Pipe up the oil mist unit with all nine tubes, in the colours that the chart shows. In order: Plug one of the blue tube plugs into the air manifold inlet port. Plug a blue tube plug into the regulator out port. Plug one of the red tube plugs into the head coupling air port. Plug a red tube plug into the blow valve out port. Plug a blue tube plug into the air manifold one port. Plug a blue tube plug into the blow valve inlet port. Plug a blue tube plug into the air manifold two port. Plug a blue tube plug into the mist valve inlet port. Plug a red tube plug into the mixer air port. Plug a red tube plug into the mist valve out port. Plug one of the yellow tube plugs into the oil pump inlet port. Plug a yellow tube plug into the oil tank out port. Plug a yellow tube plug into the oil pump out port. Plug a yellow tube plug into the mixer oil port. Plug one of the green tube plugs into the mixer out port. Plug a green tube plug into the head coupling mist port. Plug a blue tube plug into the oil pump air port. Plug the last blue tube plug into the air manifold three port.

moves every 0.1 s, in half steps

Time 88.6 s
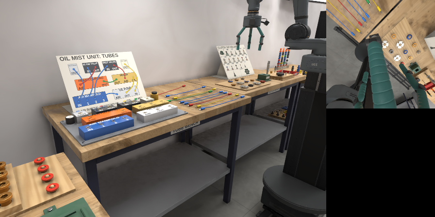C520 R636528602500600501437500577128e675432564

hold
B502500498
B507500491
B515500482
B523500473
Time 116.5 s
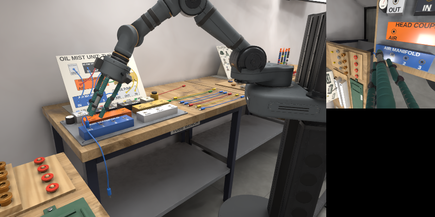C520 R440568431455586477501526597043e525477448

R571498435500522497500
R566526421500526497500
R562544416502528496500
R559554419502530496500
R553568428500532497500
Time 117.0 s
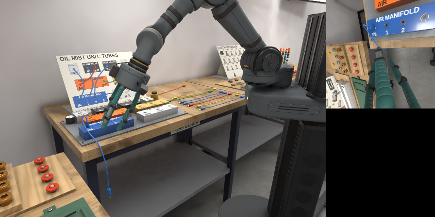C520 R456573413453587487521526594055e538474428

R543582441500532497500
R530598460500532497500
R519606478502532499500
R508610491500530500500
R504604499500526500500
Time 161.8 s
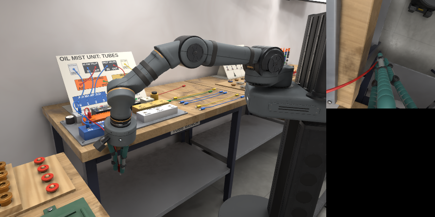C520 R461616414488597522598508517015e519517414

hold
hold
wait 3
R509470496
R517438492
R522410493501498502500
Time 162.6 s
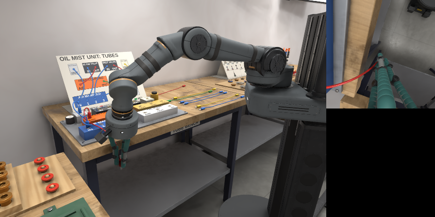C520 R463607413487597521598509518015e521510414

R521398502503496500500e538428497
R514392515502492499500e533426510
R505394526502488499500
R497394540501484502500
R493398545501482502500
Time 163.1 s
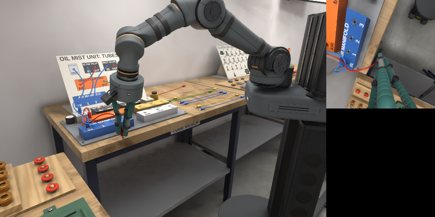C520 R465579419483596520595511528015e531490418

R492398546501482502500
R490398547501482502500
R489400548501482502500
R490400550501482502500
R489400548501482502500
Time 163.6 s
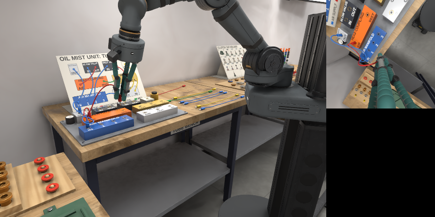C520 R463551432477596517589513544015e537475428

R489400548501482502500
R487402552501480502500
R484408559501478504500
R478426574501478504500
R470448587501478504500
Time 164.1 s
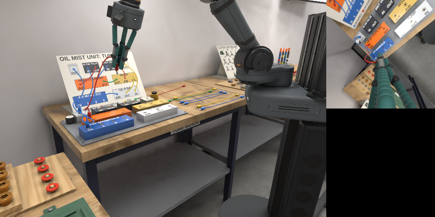C520 R459529446472595514579515559015e538468441

R463478597500476503500
R458506601500476503500
R459532595499478506500
R463552587500478507500e486514548
R468570574502478506500
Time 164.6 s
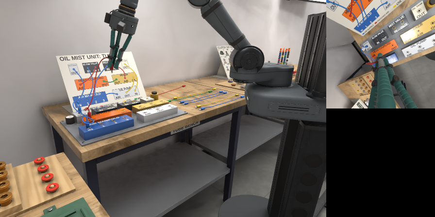C520 R448534474466594506562517576015e532471458

R471584564502480506500
R472592556501482504500
R475596551501484504500
R477596540501488504500
R478594527501490504500
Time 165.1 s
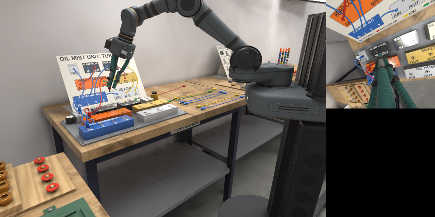C520 R441559487463593502549518585015e525478468

R482582513
R486564505
R494534499
hold
hold
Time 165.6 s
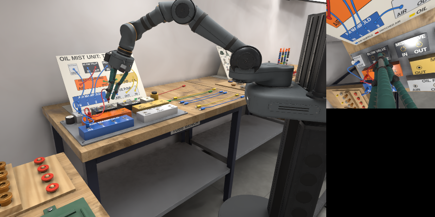C520 R439570488462593501548518586015e520484470

R500500497
R499504498
R502512496
R506520495
R505520496
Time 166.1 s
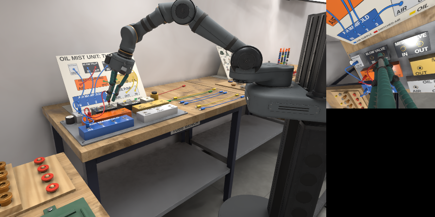C520 R439573487462593501548518586015e520485469

R500516500
R498512501
R498512501
R500510500
R500510500
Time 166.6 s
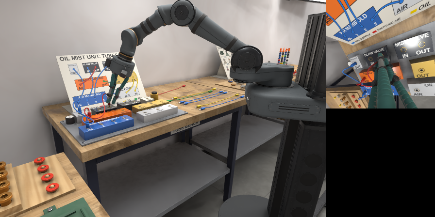C520 R439576487462592502548518586015e520486469

hold
hold
hold
R500512500499496498500
R500516500499492498500
R501520502500488500500
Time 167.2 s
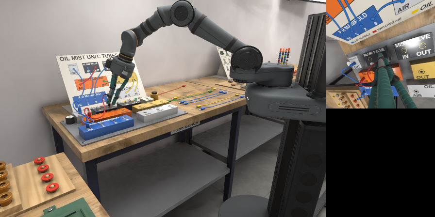C520 R439577488462593501546518587015e519487470

R503520500500484500500
R503522500500480497500
R503524500499478496500
R501528502499476496500
R501528502500476497500
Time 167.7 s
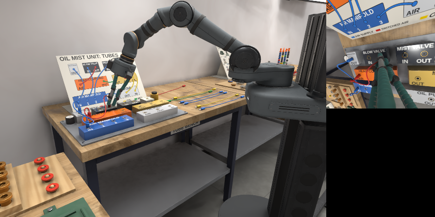C520 R439578488461592493528519594015e519487475

R503522500501482494500
R503522500501486494500
hold
hold
hold
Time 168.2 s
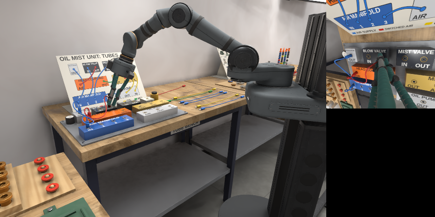C520 R439578488462592489518519597015e518488477

R502510499
R500500500
R500496500
hold
hold
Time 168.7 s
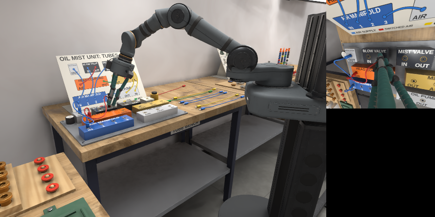C520 R439578488464593489519518597015e517488477

R500496500498500501510
R500496500498500501508
hold
hold
R507486502502500499505
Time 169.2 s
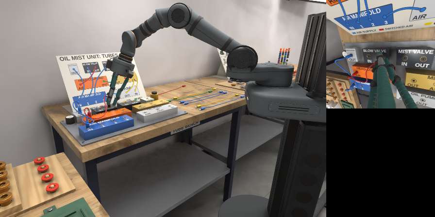C520 R439578488464593489519519596023e518488477

R518458504
R532432509497504500500
R544418515492510496500
R546424521486518491500
R546440521479524488500
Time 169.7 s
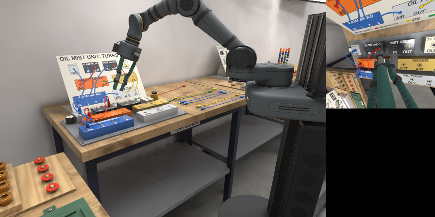C520 R448561491465593487526523594028e526477478

R544454519478528487500
R544462519476528485500
R544470519475528486500
R545478524476528488500
R547484523478528487500
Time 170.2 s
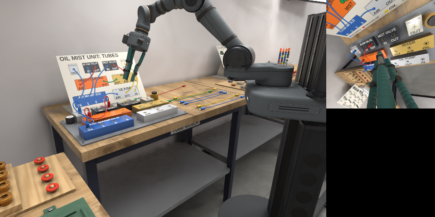C520 R461551497471592475554538575028e532473485

R550490523476528485500
R550494523478528487500
R552498526476528488500
R554500525476528488500e520502527
R554504525478528487500e520502527
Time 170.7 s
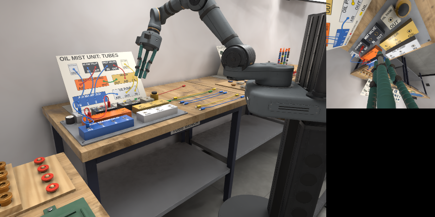C520 R475550504472589463576544548028e538471493

R552506523478528487500
R552506526478528487500
R553506528478528487500
R554506525478526487500
R552506523478526487500
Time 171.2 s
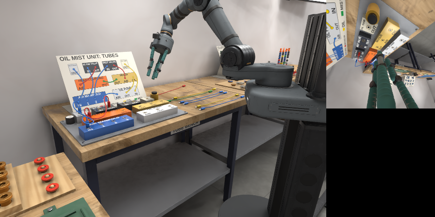C520 R489551511471583452589541517028e545470501

R552506526478528487500
R554506525478528487500
R554504525478528487500
R552504526479528488500
R552506526477526490500
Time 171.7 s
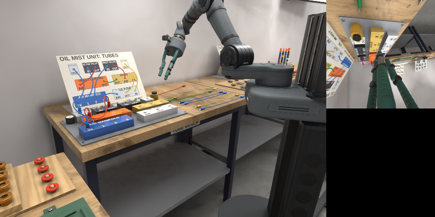C520 R504552517465576444594532484028e552471510

R552508526476526488500
R552508526478528487500
R548510524478528487500
R550514523478528487500
R548518524478526487500
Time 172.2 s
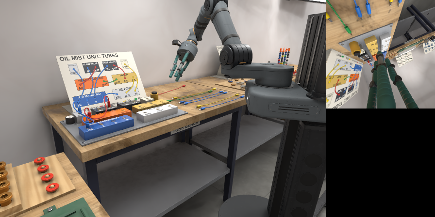C520 R517555524458567439588514455028e560473521

R544522522479526488500
R541526522479528488500
R540530520478528487500
R537534520478528487500
R534538519479528488500
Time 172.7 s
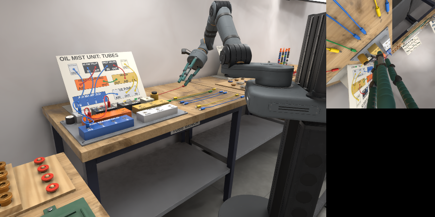C520 R528563530449559438574493433028e569478532

R534542519479528488500
R533544518479528488500
R533544518479528488500
R533546518479528486500e535542526
R533546518479528486500e538538527
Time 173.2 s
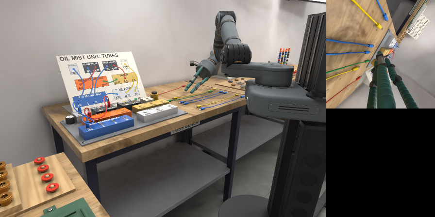C520 R537576535439553441552471420028e579488542

R531544514480526487500e538534527
R528538517483524490500e536534521
R522530513487518492500
R515520506492512493500
hold
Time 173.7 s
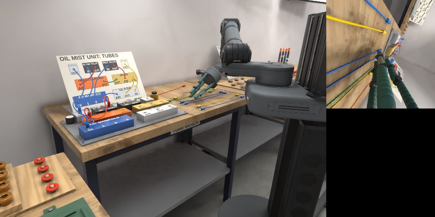C520 R543584538433550445535457417028e587497548

hold
hold
R500500500500500500500
R491504492
R475512476
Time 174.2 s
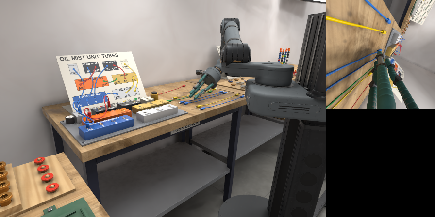C520 R542584536433550446535457417028e587497547

R464518465500502500500
R464518465
R472516473
R484514485
R492512493
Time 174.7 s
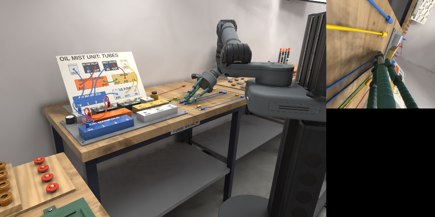C520 R534589529432550446534457417028e582498544

R496510498
R500506500
R500506500
hold
hold
R500506500502498499494
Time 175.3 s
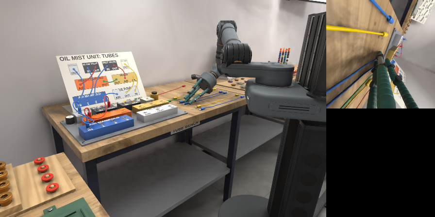C520 R534589529432549446534457417028e582499545

R501508502502498499490
hold
R502506499
R502506499500500497491
R500506500500500497491
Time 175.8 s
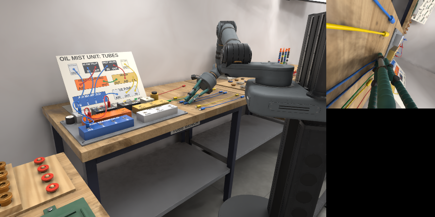C520 R534590530432550446534457417017e581500545

R502506499499500498491
hold
hold
hold
hold
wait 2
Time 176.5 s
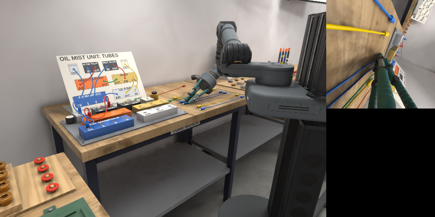C520 R534590530432549446534457417015e582500545

hold
R500490497
R499472496
R496444495
R495432496
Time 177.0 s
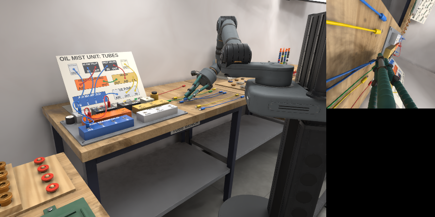C520 R534582529432551447534457416015e581494542

R496454498
R499484498498498501500
hold
hold
hold
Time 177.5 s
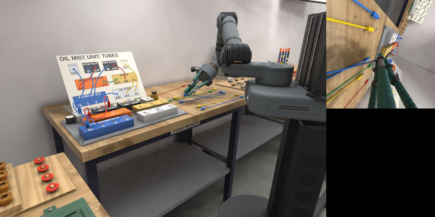C520 R533578529433550446535456417015e580490540

R500458500511498494500
R501416502520498487500
R502396499525496484500
R500394500524494485500
R500392503524494485500
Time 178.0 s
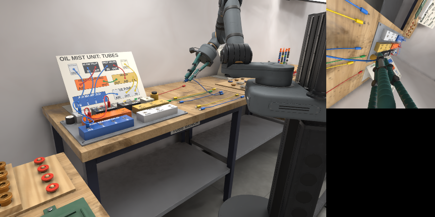C520 R534555529441568456532470410015e576469519

R500390503524494485500
R500390500525494486500
R501390502526494485500
R501390502525494484500
R500390500525494484500
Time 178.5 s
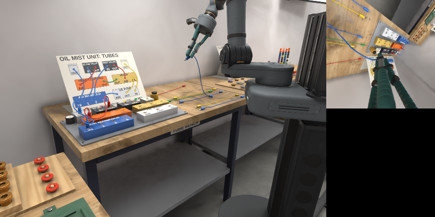C520 R534528530453584472532487406015e573456492

R498398487525492484500
R496406471528488484500
R491426447530486483500
R488448427530484483500
R485470409528480484500
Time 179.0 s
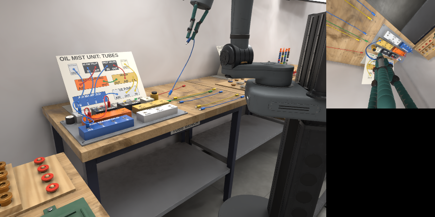C520 R532506519469595493541507409015e574454471

R485488399525478484500e519506398
R483500393525478484500e522506399
R483504390524480485500e530502403
R484506392525480486500e537498415
R484506392525478486500e540498433
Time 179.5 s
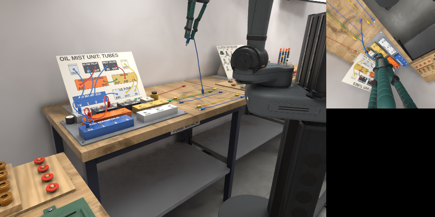C520 R528506488483598513561521424015e581455446

R481506392525478486500e536500451
R481504392523478488500
R481506392522478486500
R481508392522476486500
R479514396520474487500
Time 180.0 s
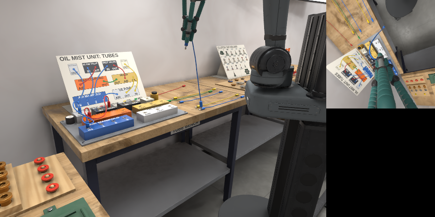C520 R522507459491594533578527444015e586455435

R480518403520470490500
R480522413517468492500
R481528424514466492500
R482534439510464493500
R481536452506462495500
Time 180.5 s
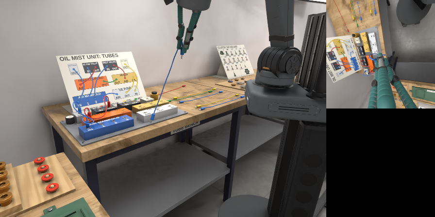C520 R517515439486589543593527475015e582456426

R484538462503462498500
R486542471502462499500
R486544475500460497500
R485542476500460497500
R485542476499462498500
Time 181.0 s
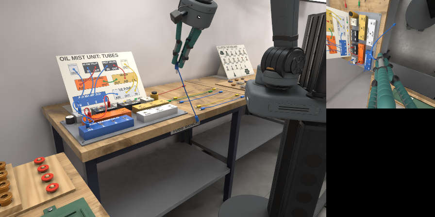C520 R512526431474588539596524510015e586456425

R485542476499462498500
R485542476500460497500
R485542474502460499500
R485542474502462499500
R486542475500462497500
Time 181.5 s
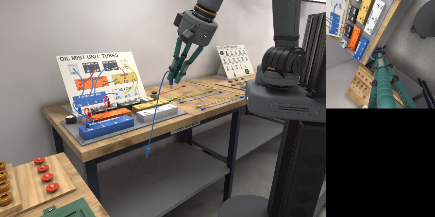C520 R508538424463588529587521545015e588456425

R485542476500462497500e496502495
R482542479500462497500
R477544482500462497500
R470542487499462498500
R466540495499466498500
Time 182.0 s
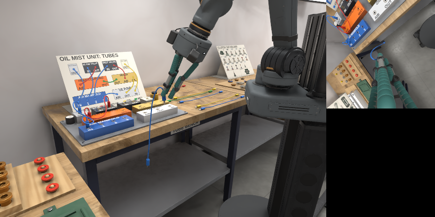C520 R502550419458589516567518572015e583457424

R463534500500470500500
R459530505500474500500
R460526510499478498500
R473516510
R491506504500496500500
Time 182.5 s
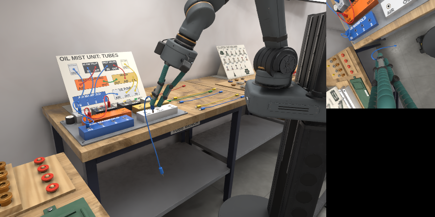C520 R493556420457590508553517583015e573458427

hold
R502498499
hold
R497500502
R480510507500494500500
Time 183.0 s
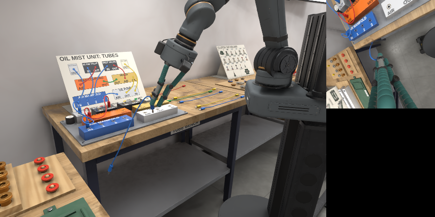C520 R493556420456590508552517584015e573458427

R459520515499486498500
R445526523499482498500
R439524525499482498500
R442520526498484501500
R442518526498486501500
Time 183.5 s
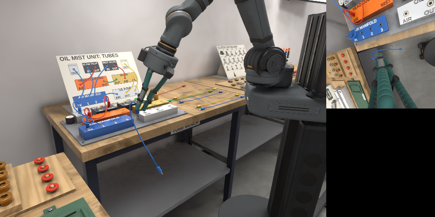C520 R478563427457590502539516590015e558461432

R440516527498488501500
R436512528497488502500
R424500529495490504500
R411490531492492506500
R403490530492496509500
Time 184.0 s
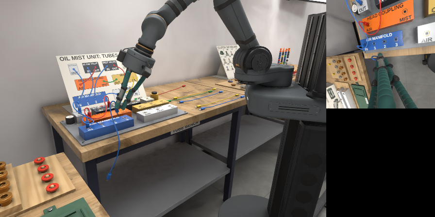C520 R458563435455589495531520593015e542465442

R403498527493498510500
R429518515494500509500
R462538506
R486532501
R498514497
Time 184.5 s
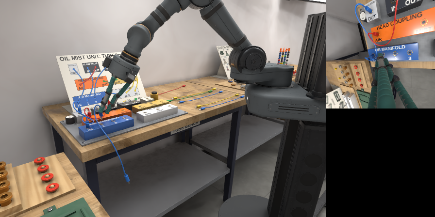C520 R445569438451587492530525592015e530472447

hold
hold
hold
hold
R500500500
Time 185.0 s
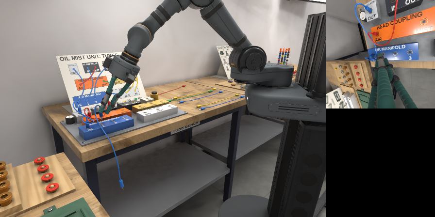C520 R445569437451587492530525592015e530472446

hold
hold
hold
hold
hold
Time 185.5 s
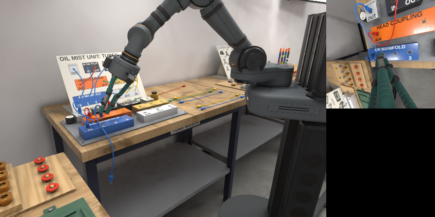C520 R445569437451587492530525592015e530472446

hold
hold
hold
hold
hold
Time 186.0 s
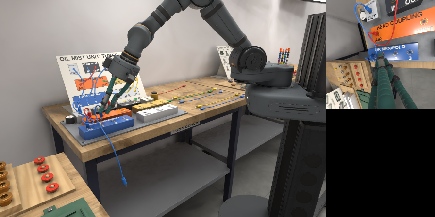C520 R445569437451587492530525592015e530472446

hold
hold
R499510498
R496518495
R496520495
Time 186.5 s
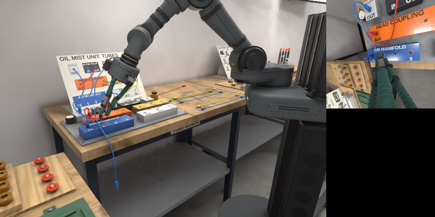C520 R444572437451587492530525592015e529473446

R497516500
R498512501
R498510501
R500510500
R500508500
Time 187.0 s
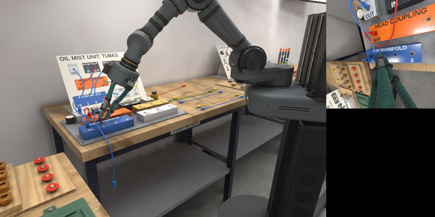C520 R444574437451587492529525592015e527475446

R500508500
hold
hold
hold
R501510502499496498500
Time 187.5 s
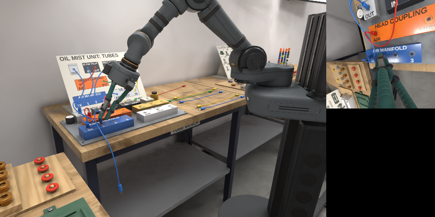C520 R444575437451587492529525592015e527475446

R501516502500492500500
R502520503500488497500
R502520503500484497500
R504522505500480497500
R504526505502476496500
